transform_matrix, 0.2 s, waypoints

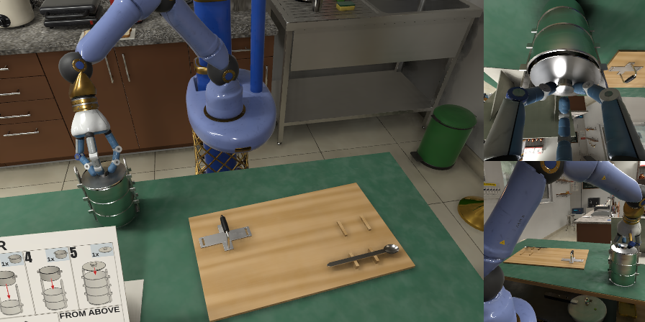R 491 -376 184, 56 7 -83, 33 90 29, 24, tips 0 -22 146, 19 13 146, -12 7 143. Base. Camera 1197 -156 800, -73 14 -67, 19 98 0
matrix: -0.762 0.327 0.559 0.491 0.435 0.898 0.068 -0.376 -0.480 0.295 -0.826 0.184; gripper: 0.024; thumb: 0.000 -0.022 0.146; index: 0.019 0.013 0.146; middle: -0.012 0.007 0.143
base: 0.000 0.000 0.000

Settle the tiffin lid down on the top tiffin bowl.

matrix: -0.761 0.327 0.559 0.491 0.436 0.897 0.068 -0.376 -0.480 0.296 -0.826 0.188; gripper: 0.010; thumb: 0.000 -0.017 0.144; index: 0.015 0.007 0.143; middle: -0.014 0.008 0.144
